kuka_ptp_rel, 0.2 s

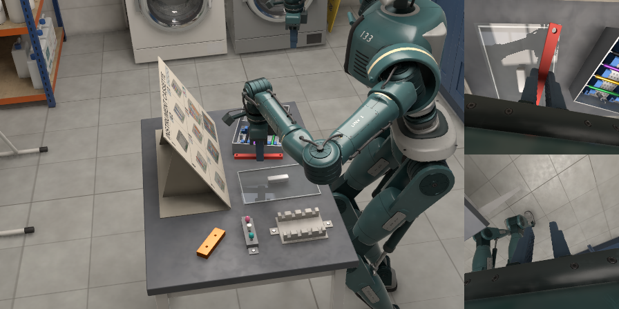R joints 106 97 -102 131 -89 95 43, 293 -387 952, -1 0 -100, -14 -99 0, 26. L joints 69 47 -72 114 78 -98 62, 411 182 898, -1 0 -100, -4 -100 0, 13. Torso joints 370. Base. Camera 385 1587 1968, 6 -79 -60, -100 -3 -5

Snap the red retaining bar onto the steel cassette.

L: PTP_REL {A1 0.41, A2 -7.91, A3 -1.22, A4 -2.19, A5 -1.42, A6 -1.38, A7 3.72}
L: GRIP(0.0)
